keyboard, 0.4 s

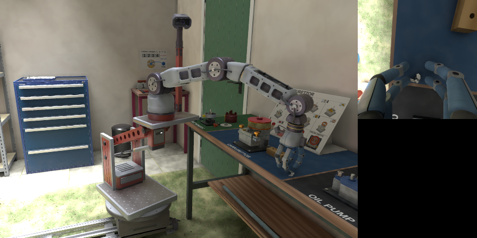R 439 439 989, -4 100 8, 86 0 51, 32, tips 19 -24 147, 18 24 147, -18 24 147, -18 -24 147. Base. Camera 473, 0 25 97, 100 -1 0

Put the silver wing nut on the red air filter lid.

> d1 f14 w3 x13 thumb 0 5 -1 index 0 -5 -1 middle 0 -5 -1 ring 0 5 -1
